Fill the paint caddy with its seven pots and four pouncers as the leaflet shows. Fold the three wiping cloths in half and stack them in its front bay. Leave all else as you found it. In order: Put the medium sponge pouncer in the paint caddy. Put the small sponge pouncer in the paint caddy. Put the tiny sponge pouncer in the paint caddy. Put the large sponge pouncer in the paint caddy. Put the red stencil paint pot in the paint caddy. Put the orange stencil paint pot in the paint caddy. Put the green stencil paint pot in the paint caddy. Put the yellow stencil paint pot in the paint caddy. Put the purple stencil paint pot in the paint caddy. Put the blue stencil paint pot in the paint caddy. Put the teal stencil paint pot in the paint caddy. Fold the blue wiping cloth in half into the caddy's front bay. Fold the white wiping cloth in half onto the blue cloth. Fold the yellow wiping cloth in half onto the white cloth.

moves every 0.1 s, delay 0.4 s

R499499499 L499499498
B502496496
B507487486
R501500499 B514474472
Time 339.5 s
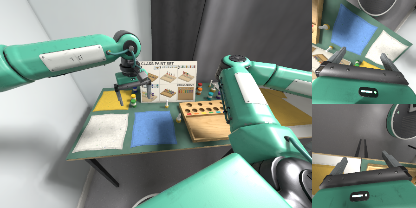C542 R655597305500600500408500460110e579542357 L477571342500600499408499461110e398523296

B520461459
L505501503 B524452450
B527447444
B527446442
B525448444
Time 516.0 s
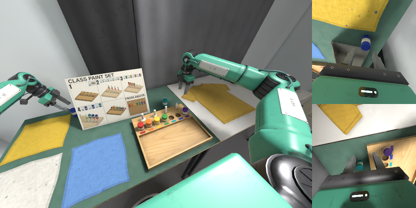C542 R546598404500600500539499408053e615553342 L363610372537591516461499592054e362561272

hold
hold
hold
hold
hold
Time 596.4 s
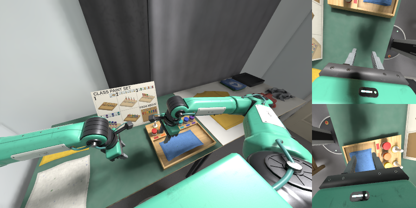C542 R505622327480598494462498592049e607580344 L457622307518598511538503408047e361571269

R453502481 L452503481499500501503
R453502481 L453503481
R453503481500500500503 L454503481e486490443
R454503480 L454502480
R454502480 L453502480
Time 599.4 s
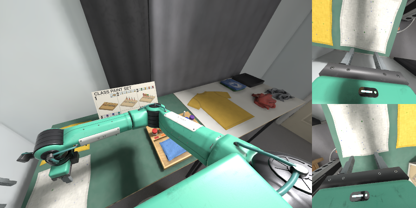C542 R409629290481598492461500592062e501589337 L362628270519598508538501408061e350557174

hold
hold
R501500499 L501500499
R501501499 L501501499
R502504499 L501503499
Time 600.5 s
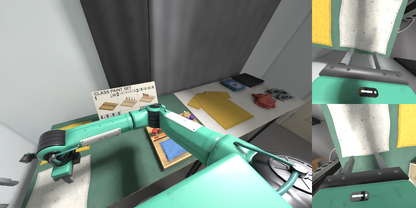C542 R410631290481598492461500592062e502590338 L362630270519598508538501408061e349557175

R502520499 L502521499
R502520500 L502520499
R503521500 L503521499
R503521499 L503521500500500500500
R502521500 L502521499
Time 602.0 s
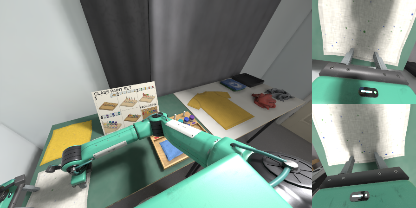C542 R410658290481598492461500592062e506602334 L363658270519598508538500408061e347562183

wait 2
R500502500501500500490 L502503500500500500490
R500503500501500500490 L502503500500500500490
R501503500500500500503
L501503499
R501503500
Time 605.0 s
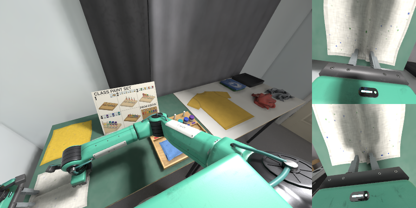C541 R410658291481598492462500592025e505602334 L363658271520598507538499408026e346563184

R501499500 L501499500
L501499500500500500503
R500500500500500500503 L501500500500500500503
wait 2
R501501499500500501490 L501501500500500500490
R501503499500500501490 L501503500500500500490
R502503499500500500494 L501503499500500500494
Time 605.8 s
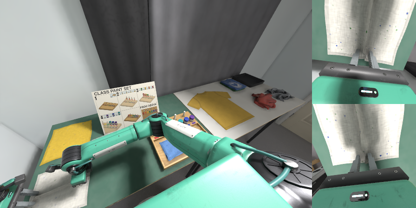C542 R410658291481598492462500592027e506602334 L363657270520598507538499408028e346563183

hold
hold
R501503500500500500494 L501503500500500500493
L501503500500500500493
hold
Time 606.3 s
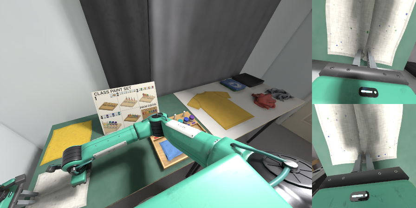C541 R410658291480598492462500592013e505602334 L363658270520598507538499408014e346563184

hold
L501502499
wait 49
R502501499 L501501499
R502499499 L501499499
R501495499500500499495 L501495499
R501491499 L501491499500500501495
R501485499 L501485499
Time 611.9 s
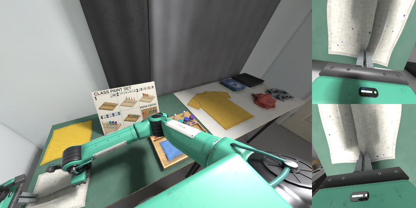C541 R410658291480598492462500592005e506602334 L363658270520598508539499408005e346563184

R502482500 L501482500
R502480500 L501480500
R502479500 L501478499
R501478499 L501478499
R501478500 L501478499
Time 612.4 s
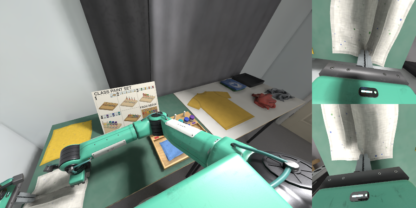C542 R410653290481598492462500592002e505599335 L363653270519598508539500408002e347561181

R501478500 L501478499
R502478499 L501478500
R501478499 L501478500
R501478500 L501478500
R502479500 L501479499
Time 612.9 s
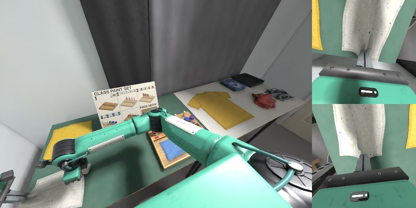C542 R410643290481598492462500592002e504594337 L363642270519598508538500408002e348559178

R502478499 L501478499
R502478499 L501478499
R501478499 L501478500
R501479500 L501479499
R501481500 L501481500
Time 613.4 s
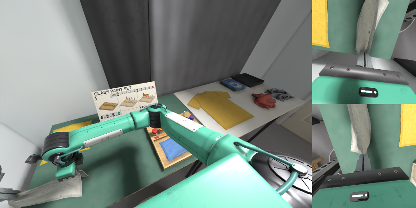C542 R411632291481598492462500592002e503589339 L363632270519598508538500408002e349557175

R501484500 L501485499
R502487499e497497499 L501488499
R502492499 L501491499
R502495499 L501494500
R501497500 L501497500500500501500
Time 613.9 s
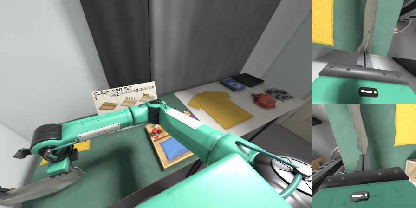C542 R410621291481598492462500592002e501583340 L363621270520598508538500408002e350556174

hold
hold
hold
hold
hold
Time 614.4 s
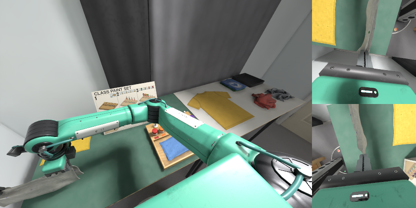C542 R410618290481598492462500592002e501583339 L363618270519598508538500408002e350556174

hold
hold
hold
hold
hold
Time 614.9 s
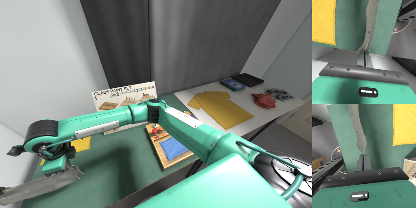C542 R410618290481598492462500592002e501583339 L363618270519598508538500408002e350556174

hold
hold
hold
hold
hold
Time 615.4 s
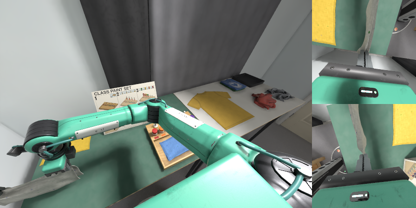C542 R410618290481598492462500592002e501583339 L363618270519598508538500408002e350556174

hold
R505499501 L504498500
R509499502 L508498502
R515499505 L515499505
R521499508 L522499508
R529499512 L529498512
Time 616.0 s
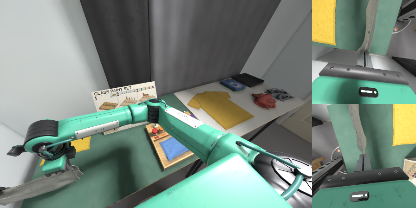C542 R411618291481598492462500592002e501583340 L363618270519598508538500408002e350556174

R536499515 L536498514
R541498517 L541498516
R544499518 L544498518501500500500
R545499518500499499500 L545498519e490508534
R545499518e543506513 L545499518
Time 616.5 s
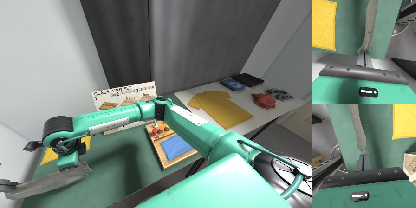C542 R422618296481598492462500592002e512584346 L375618275519598507538500408002e347558181

R545498518 L545498518500500499500
R544499518 L545499517
R545499518 L545499518
R545499518 L544499518
R544499518 L545498518
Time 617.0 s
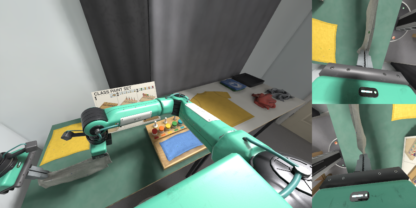C542 R445618305481598492461500592002e534587354 L397618285519598508538500408002e343563199

R544499518 L545498518
R545499518 L545498518
R545499518 L545499518e512507555
R544499518 L545498518
R544499518 L544498518
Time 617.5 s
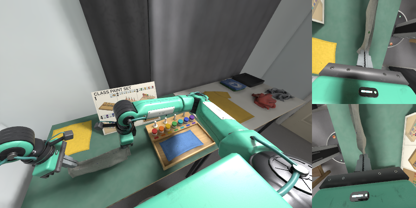C542 R467618315481598492461500592002e560586356 L420618295519598508538500408002e344570226

R544499519 L545499517500500499500
R545499518 L545499517
R544499518 L545498517
R544499518 L544498518
R543499518501500500500 L543498518
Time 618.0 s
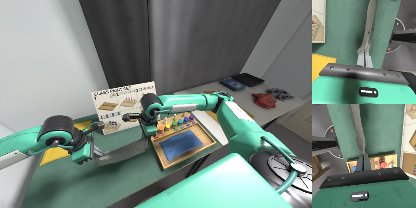C542 R490618325481598491461501592002e589583352 L443618305519598508538500408002e353574255

R543499518 L543498518e535500541
R543499519 L543499518e536499538
R543499519 L543499518e535501534
R542500520 L543499519e537500532
R542500520 L542499520e540500530
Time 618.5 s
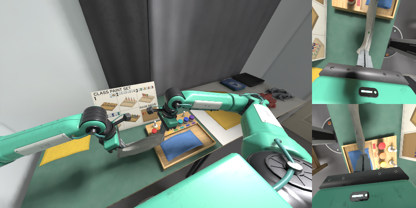C542 R513617335481598492461500592002e615577339 L465617315519598507538500408002e369576279

R541500521 L542500520
R541500521 L541500520
R541500521 L541500520
R540499521 L541500520
R537502520 L538502519
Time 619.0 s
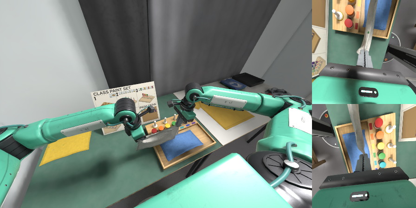C542 R535618346481598492461500592002e634568322 L488617326519598507538500408002e390575296

R532505519 L532504519
R522510516 L521509517
R511513513 L510513513
R502511508 L502512508
R498507504 L499507504
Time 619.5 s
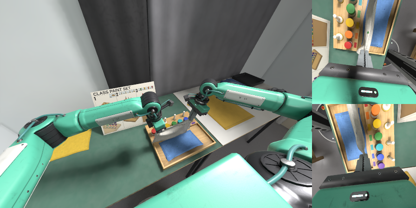C542 R555619357481598491461500592002e643561310 L508619337518598508538500408002e410575305

R499503501 L499503500
hold
hold
hold
L499499499
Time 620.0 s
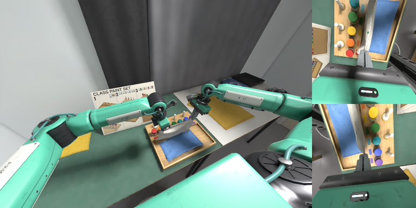C542 R558625362481598492461500592002e643562310 L511624341519598508538500408002e413577306

hold
hold
hold
hold
hold
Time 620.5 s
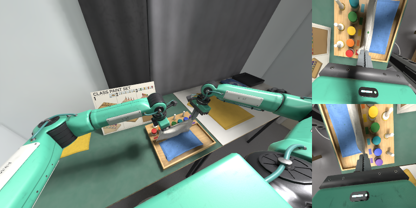C542 R558625362481598492461500592002e643562310 L511624341519598508538500408002e413577306

R498499498 L498499498
L497499497
R498498498
hold
L500499499
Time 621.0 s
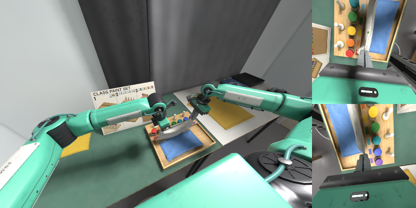C542 R558625362481598492461500592002e643562310 L510624341519598508538500408002e413577306

hold
hold
hold
hold
hold
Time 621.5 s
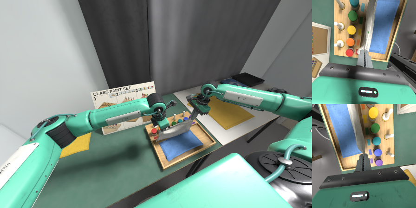C542 R558624361481598492461500592002e642562310 L510624341519598508538500408002e413577306

hold
hold
hold
R500501498 L500501498
R500502497 L500503498
R501505495 L501506496500500499500
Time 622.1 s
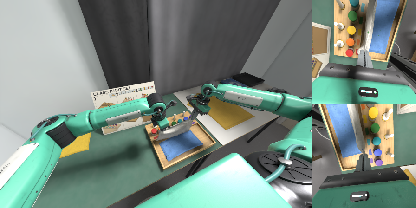C542 R558624361481598492461500592002e642562310 L510624341519598508538500408002e413577306

R502508493 L502508494
R502510491502500501500 L502510492502500500500
R503510490504500502500 L503511491504500501500
R503509489506500503500 L504510490506500502500
R504509489506500503500 L504510489506500503500
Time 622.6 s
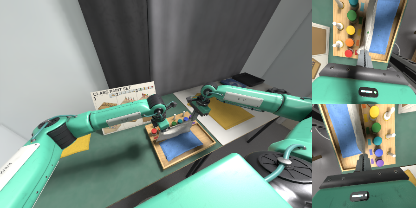C542 R558627360481598492461500592002e643562309 L511627340520598508538500408002e413579305

R503509489506500502500 L504509489506499503500
R503509489506500502500 L504510489506499502500
R503509489506500503500 L504509489506500502500
R504509488506500503500 L503509489506500502500
R504508489506500502500 L504509489506500502500
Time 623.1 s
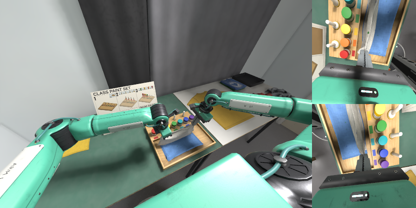C542 R560633355477597500461490592002e647557302 L513633336516597517539510408002e414581305

R503509489506500502500 L504509488506500502500
R503509489506500503500 L504509488506500503500
R504509489506500503500 L503509489506500503500
R504508488506500503500 L504509489506500503500
R504508488506501502500e503496489 L504509489506500502500
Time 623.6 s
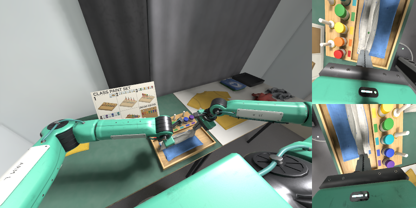C542 R562638350473596511462479590002e649552296 L515638330512595527538521410002e416582306

R504508488507501502500e503495489 L504508488507500502500
R503508490507500503500 L504508488507500503500
R504509488507499503500 L504508488507500503500
R504508489507500503500 L504508489507500503500
R504508489508500503500 L504508489508500503500
